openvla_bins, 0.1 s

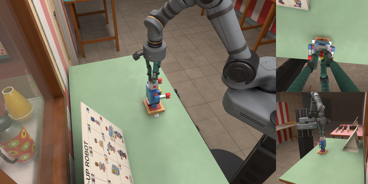R 76 -64 1012, 2 71 70, -90 -29 32, 20. Base. Camera 881, -3 -71 -71

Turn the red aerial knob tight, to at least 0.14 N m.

128 128 127 129 128 127 72 128 128 128
